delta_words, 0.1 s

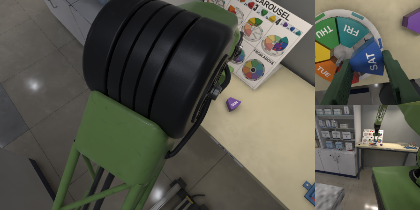R 185 723 440, 2 100 -1, 74 -2 -67, 47. Base. Camera 1596, -3 90 44, 100 3 0

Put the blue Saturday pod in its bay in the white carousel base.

R down 21 tipnear 2 tipright 2 close 6 B500500500
